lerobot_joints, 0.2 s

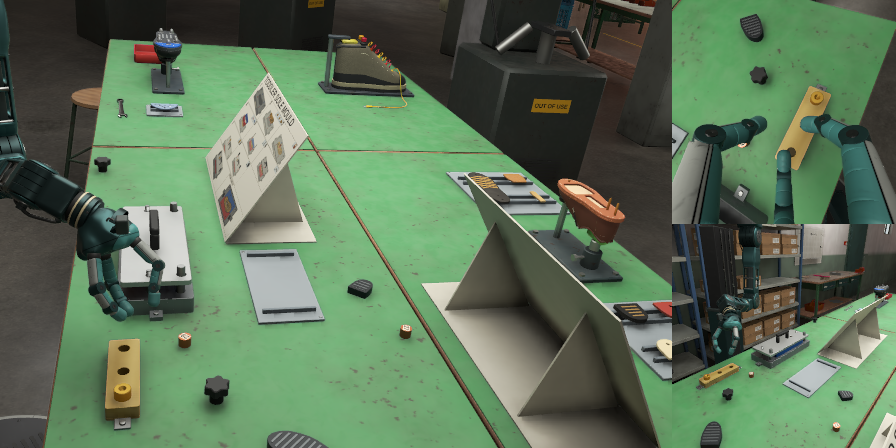R joints 94 0 109 49 -60 100, 140 -456 121, 9 -59 -80, -84 39 -38, 46, tips 0 -32 152, 27 16 153, -27 16 152. Torso joints 805. Base. Camera -257 -1307 746, 62 65 -44, 75 -65 11
{"j1.pos": 93.8, "j2.pos": -0.2, "j3.pos": 108.9, "j4.pos": 49.1, "j5.pos": -59.5, "j6.pos": 99.8, "grip.pos": 31, "thumb_x.pos": 0.0, "thumb_y.pos": -31.8, "thumb_z.pos": 152.5, "index_x.pos": 27.0, "index_y.pos": 15.6, "index_z.pos": 152.6, "middle_x.pos": -27.1, "middle_y.pos": 15.6, "middle_z.pos": 152.1, "t1.pos": 805.2, "forward.pos": 0.0, "left.pos": 0.0, "turn_left.pos": 0.0}

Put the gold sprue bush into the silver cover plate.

{"j1.pos": 94.2, "j2.pos": 7.9, "j3.pos": 102.5, "j4.pos": 42.3, "j5.pos": -66.7, "j6.pos": 108.9, "grip.pos": 31, "thumb_x.pos": 0.0, "thumb_y.pos": -31.8, "thumb_z.pos": 152.5, "index_x.pos": 27.1, "index_y.pos": 15.2, "index_z.pos": 152.7, "middle_x.pos": -27.6, "middle_y.pos": 15.7, "middle_z.pos": 152.2, "t1.pos": 805.2, "forward.pos": 0.0, "left.pos": 0.0, "turn_left.pos": 0.0}
